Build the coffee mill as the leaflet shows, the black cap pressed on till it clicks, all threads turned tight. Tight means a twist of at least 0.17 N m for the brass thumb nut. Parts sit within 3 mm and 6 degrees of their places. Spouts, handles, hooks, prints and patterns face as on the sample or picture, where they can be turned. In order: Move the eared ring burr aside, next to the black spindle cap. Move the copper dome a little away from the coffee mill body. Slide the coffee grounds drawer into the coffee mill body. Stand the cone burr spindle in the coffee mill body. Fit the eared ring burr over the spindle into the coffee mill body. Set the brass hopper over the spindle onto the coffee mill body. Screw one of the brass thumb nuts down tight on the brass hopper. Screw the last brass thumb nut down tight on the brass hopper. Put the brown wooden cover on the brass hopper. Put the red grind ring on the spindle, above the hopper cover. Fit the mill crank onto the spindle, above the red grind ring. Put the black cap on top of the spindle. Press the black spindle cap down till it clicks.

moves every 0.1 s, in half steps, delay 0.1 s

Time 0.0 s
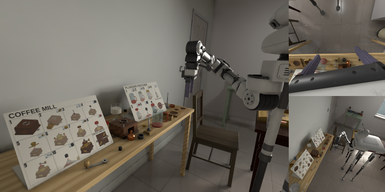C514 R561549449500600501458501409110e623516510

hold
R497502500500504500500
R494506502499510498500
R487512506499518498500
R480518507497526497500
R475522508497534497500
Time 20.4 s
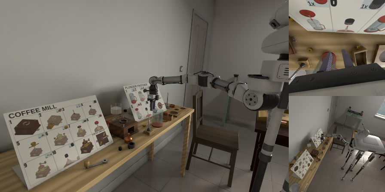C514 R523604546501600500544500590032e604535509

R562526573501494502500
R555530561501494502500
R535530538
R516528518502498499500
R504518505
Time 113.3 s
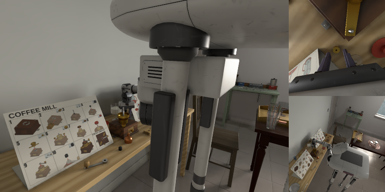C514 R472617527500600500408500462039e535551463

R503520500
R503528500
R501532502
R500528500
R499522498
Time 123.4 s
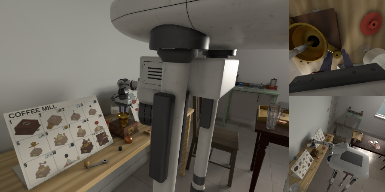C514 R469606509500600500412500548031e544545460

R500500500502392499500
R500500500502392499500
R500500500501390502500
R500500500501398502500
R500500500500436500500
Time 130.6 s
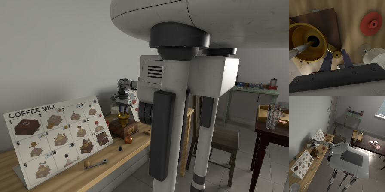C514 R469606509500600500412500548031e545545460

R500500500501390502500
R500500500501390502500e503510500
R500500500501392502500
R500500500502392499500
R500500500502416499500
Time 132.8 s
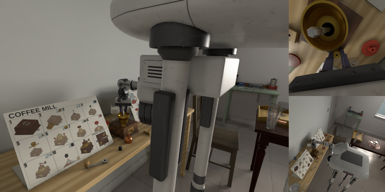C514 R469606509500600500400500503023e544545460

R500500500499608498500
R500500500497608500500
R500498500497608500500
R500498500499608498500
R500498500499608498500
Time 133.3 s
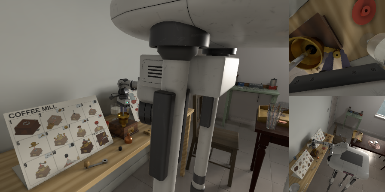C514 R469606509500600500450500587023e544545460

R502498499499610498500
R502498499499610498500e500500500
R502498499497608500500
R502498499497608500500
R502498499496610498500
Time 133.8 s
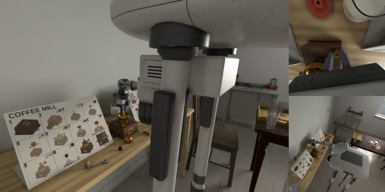C514 R469606509500600501548499588023e545545460

R502498499496610498500
R502498499497608500500
R500498497497608500500e500504500
R500498497497608500500
R500498497497608500500
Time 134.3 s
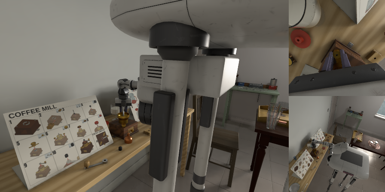C514 R469606509500600501600500505023e544544460

R499498498498610501500
R499498498498610501500
R499498498498608501500
R499498498498608501500
R499498498498608501500e498504501
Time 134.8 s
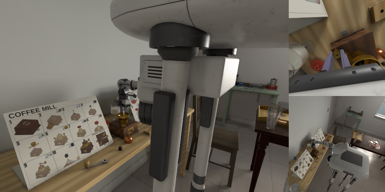C514 R469606509500600501557500418023e544543460

R499498498497608500500
R499498498498584501510
R499498498498542501508
hold
hold
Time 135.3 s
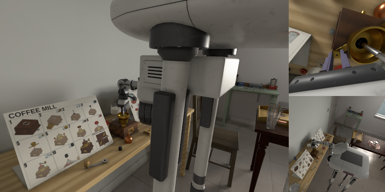C514 R469606509500600501481501402023e545543460

hold
hold
R501500502500476500500
R501500502500434500500
R500500500500404500500
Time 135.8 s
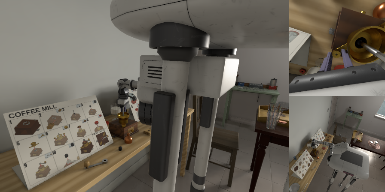C514 R468606509500600500488500401031e545543460

R500500500500396500500
R500500500501396502500
R500500500501394502500
R500500500501394502500
R500500500503394500500
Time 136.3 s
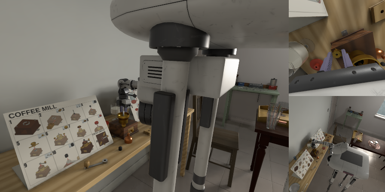C514 R469606509500600500573500432031e544543460

R500502500503396500500
R500500500500396500500
R500500500500394500500e500510500
R500500500501394502500
R502502499501394502500
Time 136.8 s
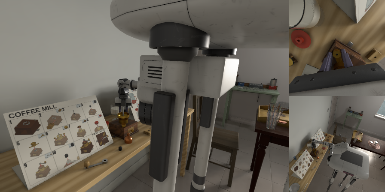C514 R469606509500600500597500524031e544544460

R500500500503396500500
R500500500502396499500
R500498500500394500500
R500500500500394500500
R500500500501394502500
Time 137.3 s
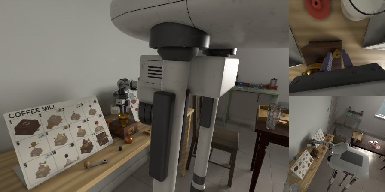C514 R469606509500600500534500594031e544544460

R500500500501394502500
R500500500501396502500
R500500500500420500500
R500500500500460500500
hold
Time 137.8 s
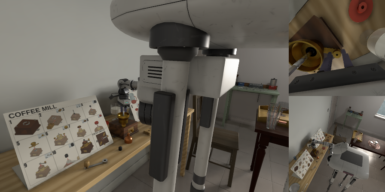C514 R469606509500600500446500584031e545545460

hold
R500500500500500500485
hold
hold
hold
hold
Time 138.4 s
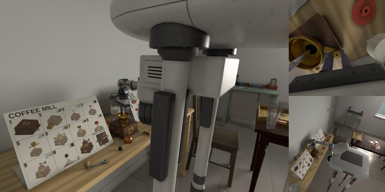C514 R468606509500600500442500581023e545545460

hold
R500500500500508500500
R500500500500542500504
R500500500499578498500e502502499
R502500499499594498500
R502500499499596498500
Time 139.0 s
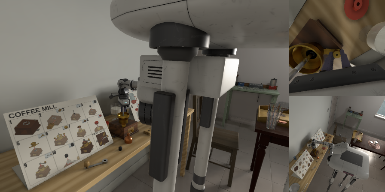C514 R468606509500600500469500595022e545545460

R502500499497598500500
R502500499497598500500
R502500499497598500500e498506501
R502500499496598498500
R502500499496598498500
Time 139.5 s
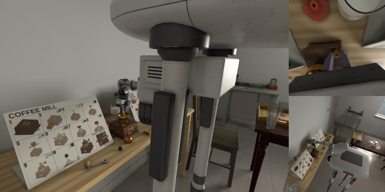C514 R468606509500600501556499583023e545545460

R502500499497598500500
R502500499497598500500
R500498497497592500500
R500498497497570500500
R500498497498548501500
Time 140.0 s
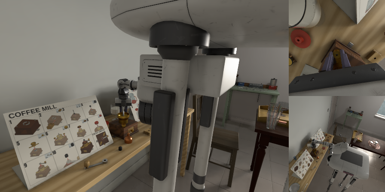C514 R469606509500600500600500508022e544544460

R500498497498538501500
R500498497498534501500
R500498497498534501500
R499498498498534501500
R499498498497534500500
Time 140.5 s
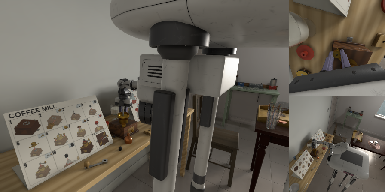C514 R469606509500600501595500470022e545544460

R499498498498534501500
R499498498500526500500
R500498500500518500500
R500500500500498500500
hold
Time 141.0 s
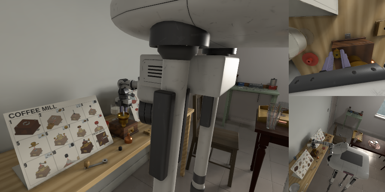C514 R469606509500600500585500447022e544543460

hold
hold
hold
R500500500500498500517
hold
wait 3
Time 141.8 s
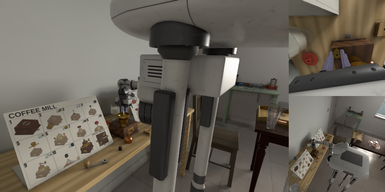C514 R469606509500600500586500450025e544543460

hold
hold
hold
R500484500
R500468500500498500500
R500462500500486500500
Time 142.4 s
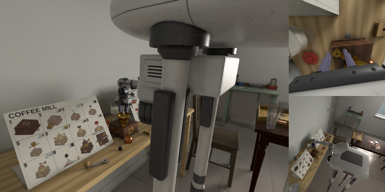C514 R468604509500600500587500450039e544543460

R501462502500474500500
R501462502500468500500
R501464502500464500500
R503464500500464500500
R503462497501464502500
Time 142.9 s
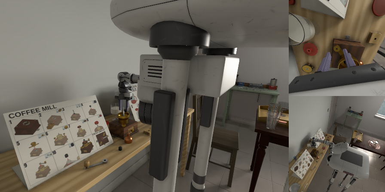C514 R469594509500600500597500475039e544538460

R503462495500462500500
R503464492500462500500
R501464489500464500500
R502464487500464500500
R502464487500464500500
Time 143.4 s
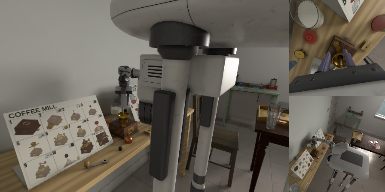C514 R469584507500600500600500510039e545533459

R502466487500464500500
R503466485500462500500
R501466483500462500500
R501466483500464500500
R501464486500464500500
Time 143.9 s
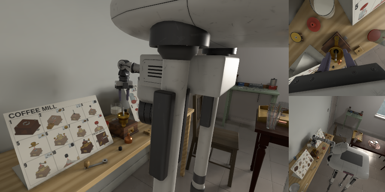C514 R470574503500600500590500543039e547529458

R501464486500464500500
R503466485500464500500e505478493
R503466485500464500500e508468488
R503466485500462500500e502468490
R501466486500462500500
